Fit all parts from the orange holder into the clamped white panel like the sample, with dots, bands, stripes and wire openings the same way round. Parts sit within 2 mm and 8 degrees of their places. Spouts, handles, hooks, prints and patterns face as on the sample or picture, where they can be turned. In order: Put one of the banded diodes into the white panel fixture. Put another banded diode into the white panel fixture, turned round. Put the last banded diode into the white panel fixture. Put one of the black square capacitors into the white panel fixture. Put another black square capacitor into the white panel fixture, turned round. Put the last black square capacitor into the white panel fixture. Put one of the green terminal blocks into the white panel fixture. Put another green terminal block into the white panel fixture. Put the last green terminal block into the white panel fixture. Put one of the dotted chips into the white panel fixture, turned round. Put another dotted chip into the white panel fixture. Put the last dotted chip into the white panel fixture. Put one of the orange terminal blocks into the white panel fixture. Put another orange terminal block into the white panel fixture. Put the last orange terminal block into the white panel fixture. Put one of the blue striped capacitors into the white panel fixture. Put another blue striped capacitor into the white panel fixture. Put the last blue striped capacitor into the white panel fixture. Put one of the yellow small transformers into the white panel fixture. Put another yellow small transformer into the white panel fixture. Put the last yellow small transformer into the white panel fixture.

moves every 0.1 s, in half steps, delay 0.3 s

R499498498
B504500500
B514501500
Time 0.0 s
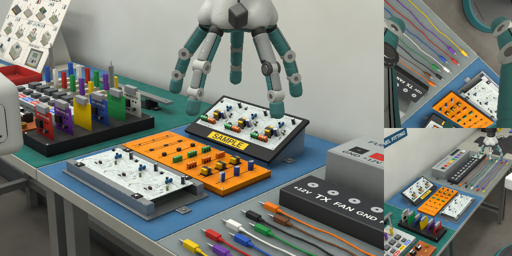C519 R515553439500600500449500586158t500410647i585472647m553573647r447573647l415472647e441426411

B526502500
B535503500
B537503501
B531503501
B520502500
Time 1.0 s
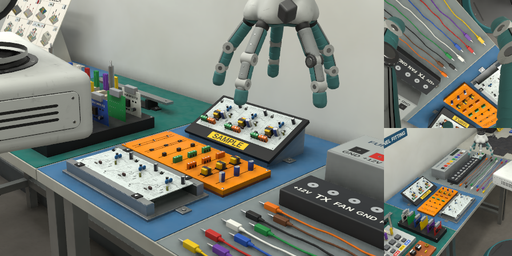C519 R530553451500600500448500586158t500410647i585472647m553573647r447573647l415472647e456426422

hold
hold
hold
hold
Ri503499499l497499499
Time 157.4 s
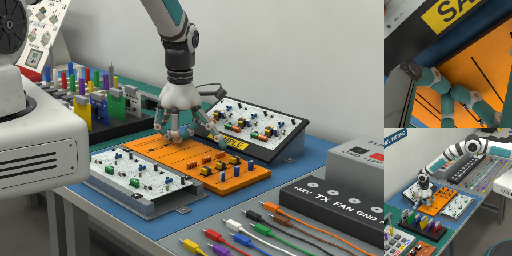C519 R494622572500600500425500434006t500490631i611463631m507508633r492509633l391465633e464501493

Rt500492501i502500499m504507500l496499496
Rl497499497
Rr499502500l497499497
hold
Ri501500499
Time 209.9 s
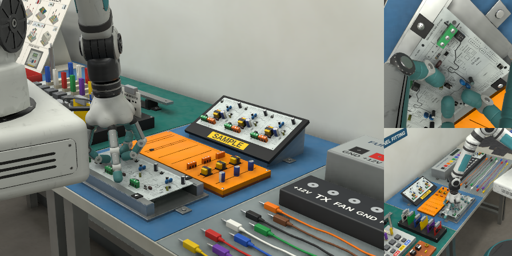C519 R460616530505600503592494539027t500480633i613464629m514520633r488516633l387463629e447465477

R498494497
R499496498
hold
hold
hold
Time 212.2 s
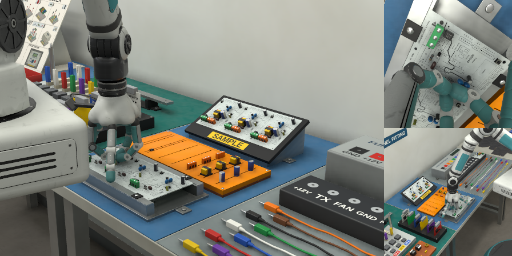C519 R461617530502600501595498533000t500494632i609465633m506505634r494505634l392465633e448467478

R497504495
R498506497i497501502
hold
R501504497t500505497i501500500m494496496r505496496
Rt500511491i500500501m491491491r509491491
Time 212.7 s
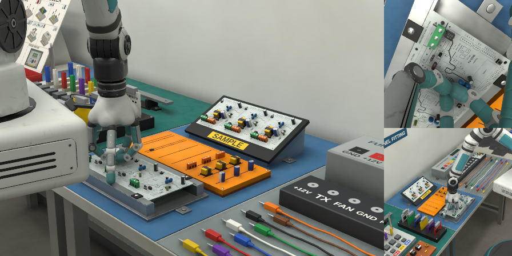C519 R460617530502600501595498533000t500494633i602467637m506505634r494506634l398467638e448467478

R498504497t500516485i496501503m487487485r512487485l504501503
R498504497t500516484l506502504
Ri498501502
R498502497t500515485i499500501l504502503
R498496497t500508490i503499498m492492490r507494490l502501501
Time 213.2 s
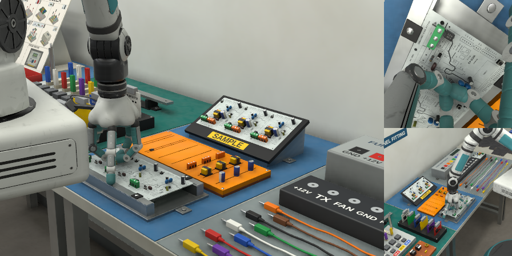C519 R461618530502600500595498533000t500495632i602467638m506504633r495504633l397466637e448468479

R498488497t500495497i507498495m500503496r500504497l496499497
R498482497t500486501i510497492m506512501r494512501
R501478497t500485502m505512501r494512501l489496491
R501480497t500489503i506498495
R500482500i504499496
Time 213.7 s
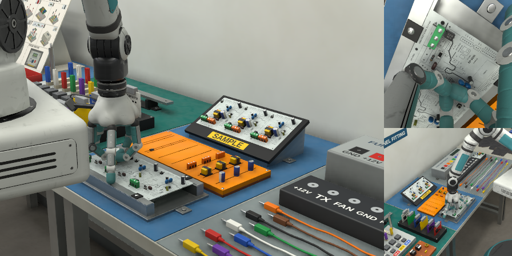C519 R460617530502600500595498533000t500495631i600467640m506504632r494504631l398467638e448467478

R499488498i504499496r499502501
R499492498l499500499
hold
hold
hold
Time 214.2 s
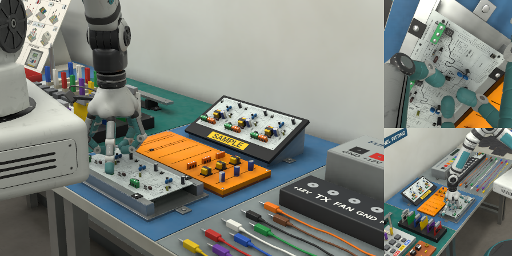C519 R460613530502600501595498533023t500480633i609465633m511516633r489515632l388463630e448464476

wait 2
R508498509500494500500
R517498525500488500500
R527498540498482501500
R537498553499476503500
R544498565501470502500
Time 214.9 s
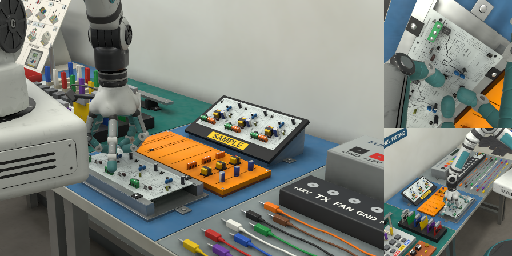C519 R462612532502600501593498536024t500480633i609465632m511516633r488516633l388463629e448464476

R548500572500468500500
R543504567500470500500
R537510557500476500500
R524518537500484500500
R514520520502490499500
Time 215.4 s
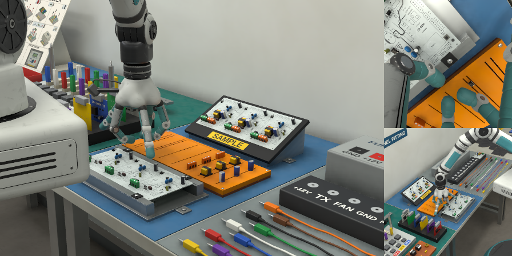C519 R473613549500600500581500558024t500480633i609465632m511516633r488516633l388463629e453473482

R506512506
hold
hold
hold
hold
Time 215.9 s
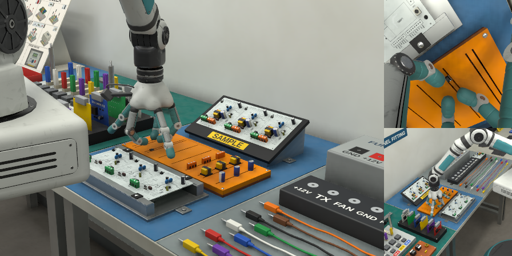C519 R478617557500600500574500567024t500480633i609465632m511516633r488516633l388463629e456482487

R499504498t500504500m498497500r502497500
R499510498t500502499i503499497m499498499r501498499
R499512498t500508495i501499499m496494496r504494496l504501504
R499510498t500502500i503499497m499498500r501498500l499500500
R501508497t500504498m498497498r502497498l501500501
R501506497t500507496i499500500m496494496r505494496l502501502
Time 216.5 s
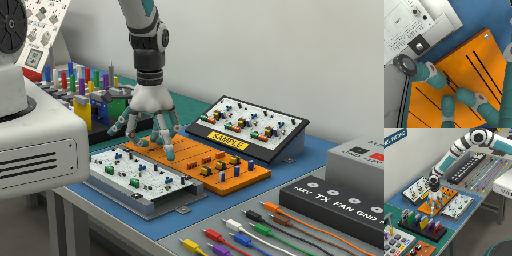C519 R478619557500600500574500567019t500483632i609465632m510514632r490514632l388463629e456483488

R499504498t500500501i503499497m500500501r501500500l499500499
R498504497t500497503i503499498r499502502
R498504497i502499498l497499497
R501504497i504499496l497499497
hold
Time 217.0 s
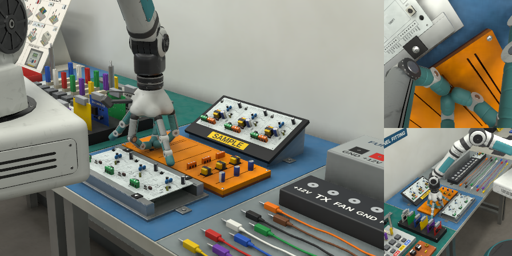C519 R478621557500600500574500567010t500488631i609465633m508511631r492510631l390464631e457485489

hold
hold
Rt500503500m498498500r502498500l498499498
Rt500505500m498496500r502496500
Rm497496500r503496500
Rt500505500m497496500r503496500
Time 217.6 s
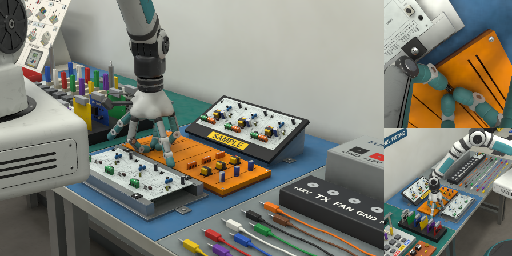C519 R478622557500600500574500567014t500485632i612464629m508512632r491512632l389464631e457486489

Rt500501500m499500500r503496500
Rm499499499r501500499
R498500497t500502497i497501503m498498497r502498497l502501502
Rt500502498i495502505m498498498l504501504
Ri494502505r502499499l505502504
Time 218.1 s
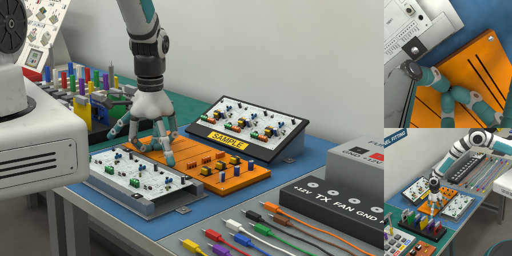C519 R478622557500600500574499567006t500490633i612464629m507509633r493508633l387463629e457486489

Ri494502505r502499499l505502504
Rt500503499l504501503
Ri495502504l506502505
Ri495501503l506502505
hold
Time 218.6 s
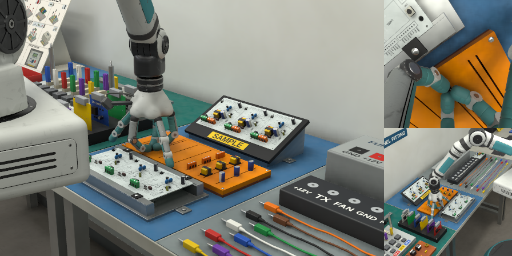C519 R478622557500600500574500567006t500490632i606466635m507508632r493508632l393465634e457485489

Ri497501502l502501501
hold
hold
Rt500502499i501500499m498499499r501499499l497499498
hold
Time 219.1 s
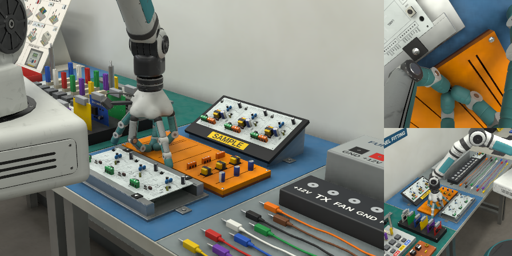C519 R478622557501600500574500567005t500490632i601467639m507509633r493509633l396466637e457485489

Rl497499498
Ri502499499l497499498
Ri502499498
Rm499499500
Rl499500499
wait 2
R507498505501502502500i509497493l496499497
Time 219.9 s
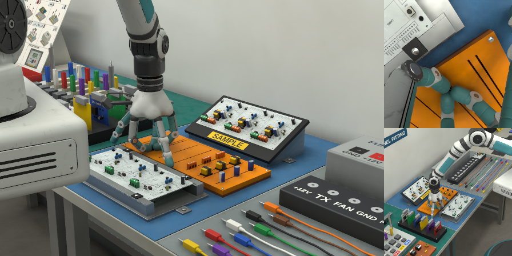C519 R478622557500600500574500567006t500491632i602467637m507509633r493509633l392465634e457485489

R518498515501506502500
R526498522500510500500
R530498524500512500500
R527498524500510500500
R523498519500508500500
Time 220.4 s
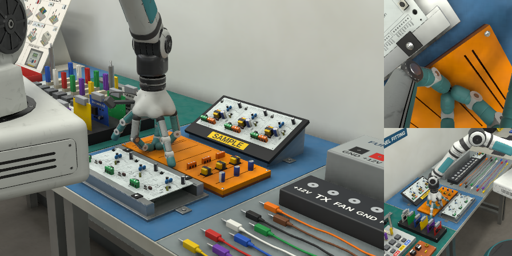C519 R480622559500600500576500565006t500491633i609465632m507509633r493509633l391465633e458487489

R512500509
R503500501502504499500
R498502497500520500500
R498502497500540500500
R499500498500548500500
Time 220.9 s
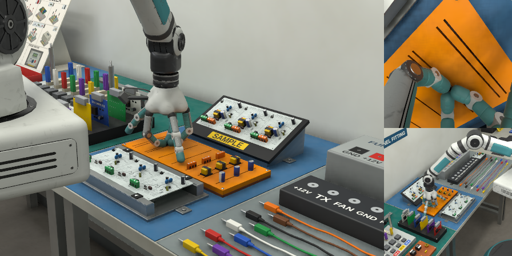C519 R486622564500600500581500559006t500491633i611464630m507509633r493509633l389464631e461493491

R499500498500546500500
R500502496500528500500
R500500496
R500498496500498500500
R500496496500492500500
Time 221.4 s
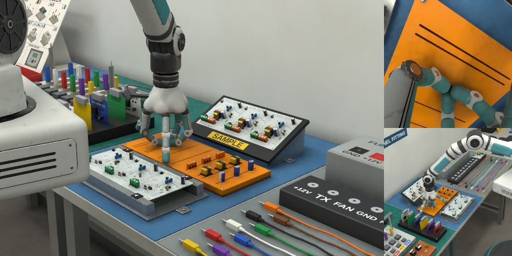C519 R486622565500600500596500529006t500490633i611464630m508508633r493509633l389464631e461493491

R500494496500486500500
R498494497500482500500
R499492498502486499500
R499490498
R494486494
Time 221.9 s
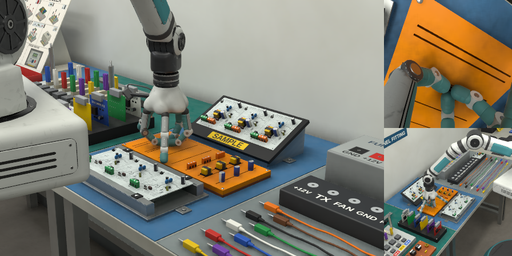C519 R486622564500600500594500533006t500491633i611464630m508509634r493509633l389464631e461492491

R487480489
R482474485500498500500
R476470479500496500500l499499498
R464468470500496500500l497499497
R450470462500494500500l498499497
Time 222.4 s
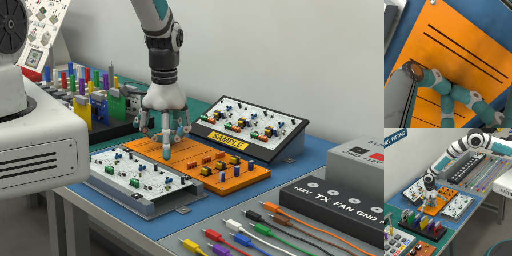C519 R485619564500600501593500537004t500492632i611464630m507508633r493508632l389464631e460489490

R440480456498492501500l500500499
R434492450498492501500
R441498453500492500500
R451498459500494500500
R462498469500496500500
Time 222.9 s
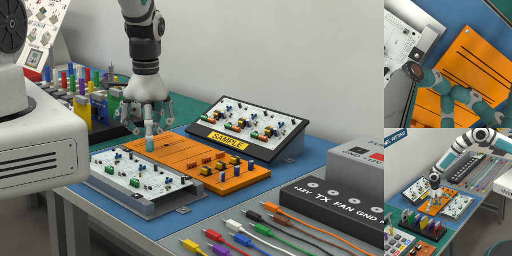C519 R474612555500600500591500542004t500492632i611464630m507508633r493508632l388463629e454477485

R472498479
R486498487500498500500
R496498493
hold
hold
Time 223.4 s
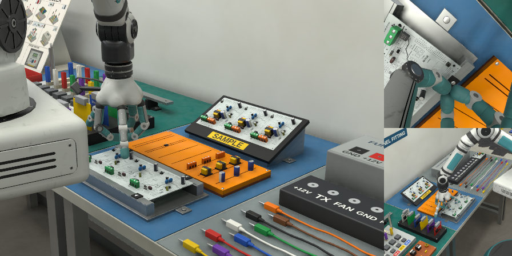C519 R461612546501600500588499547004t500492632i611464630m507508633r493508632l389464630e448470481

R511498507500496500500
R526498517500492500500
R541498527500490500500
R550498536501486502500
R563498545500482500500
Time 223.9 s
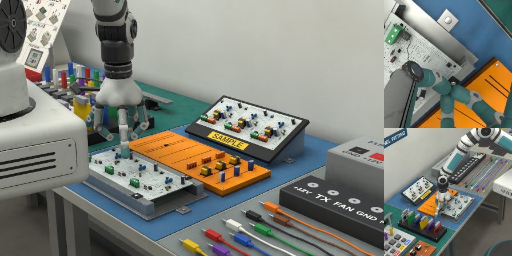C519 R462612547500600500587499549004t500492632i611464630m507508633r493508632l389464630e448471482

R568498551500482500500
R564498547500482500500
R554500538502484499500
R538506526502490499500
R522514515502494499500
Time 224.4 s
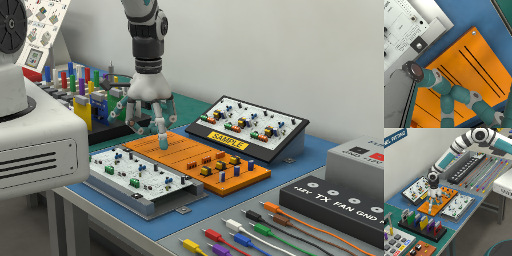C519 R480612560499600500578501563004t500492632i611464630m507508633r493508632l389464630e457482487

R509510504
hold
R498498497500500500500
R499498498
hold
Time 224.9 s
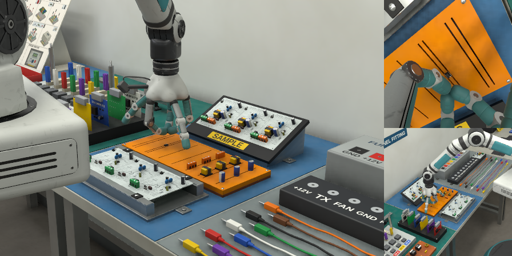C519 R486615564500600500574500567004t500492632i611464630m507508633r493508632l389464630e460488489

Rt500496501i501500500m500501499r500501500l501500502
R498506497t500493501m502504499r498504500
R498514497t500490501i501500500m504507500r496507501l500500501
R499512498t500491500m504507500r496507500l498500499
Rt500494500
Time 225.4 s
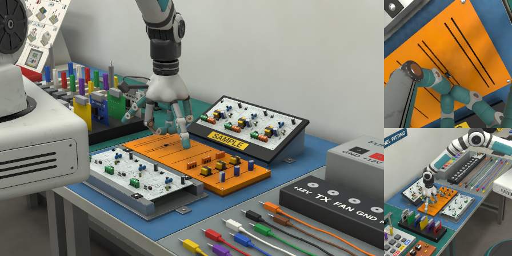C519 R486615564500600500574500567007t500489632i613463629m507509633r493509632l389464630e460488489

hold
hold
hold
R499504498t500502500m499499500r501499500
R499508498
R498510497t500504497i499500500m498496497r502497498l501500501
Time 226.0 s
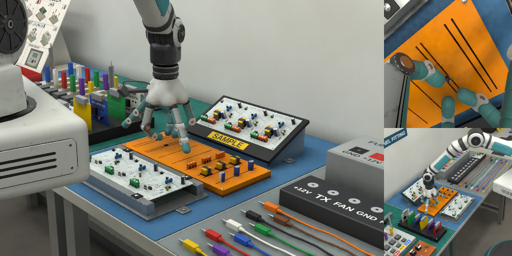C519 R486617565500600500574500567023t500480632i612464630m511516633r489516632l387464629e460489490

R500510496t500501500i501500499m499499500r500499500l500499500
R501510497r500499500
R501506497t500505497i501499499m497496497r503496497l502501501
R499504498t500500501i503499497m500500501r500500501l500501500
R499504498t500501500m499499500r501499500l499500499
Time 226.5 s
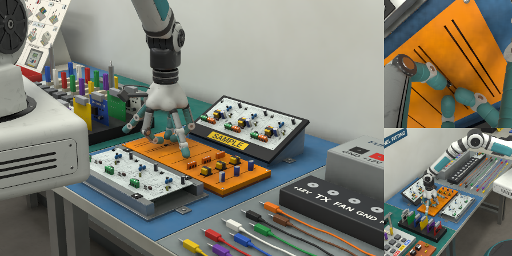C519 R486620564500600500574500567018t500483631i610465632m510514631r490514631l387463629e460491490

R499504498t500505497i499500500m497496497r503496497l500500499
R498504497t500500501i502499498m500500501r500500501l497499497
Rt500504498i501500499m498497498r502497498l499499499
Rt500497503i504499496m502502503r499502503l498499498
Ri504499496l497499497
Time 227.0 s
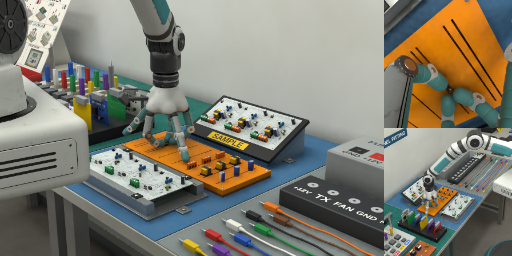C519 R486622565500600500574500567011t500487630i609465633m508511630r492511630l391465633e461493491

R501498497l496499496
Rt500501501i504499496m499499501r500500501
Rt500505500i503499497m497496500r503496500
hold
Rt500505500m497496500r503496500l497499497
Rm497496500r503496500
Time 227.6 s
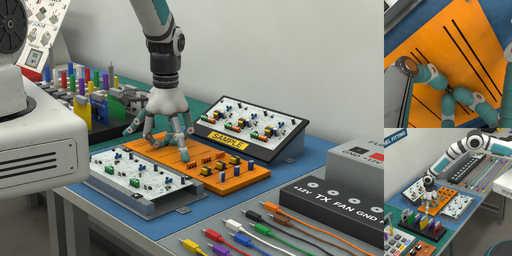C519 R486622565500600500574500567013t500486632i610465632m509511633r491512632l390464632e461493491

Rt500501499m499500499r501499499
Rt500502497i501500499m498499497r502498497l499500499
Rt500502497i499500501l501500501
Ri498501502m498499498r502499498l503501502
Rt500502499i498500502m498499499l502501502
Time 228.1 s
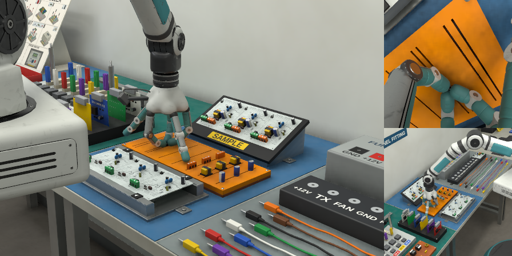C519 R486622565500600500574500567005t500490632i610465632m507508633r493508633l390464632e461493491

hold
Ri498500501l504501503
Rl503501502
Ri498501501
Ri496502503l504501503
Ri495502504l506502504
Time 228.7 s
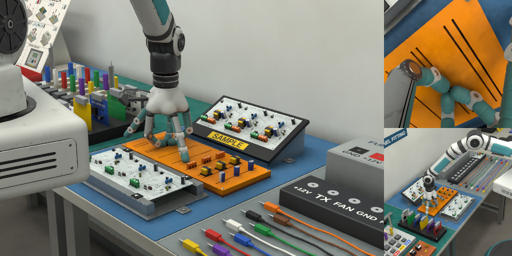C519 R486622564500600500574500567005t500490632i606465635m507508632r493509632l393465634e461493491

hold
Ri501500499l497499498
Ri501500499l497499498
Rl497499498
Ri501499499
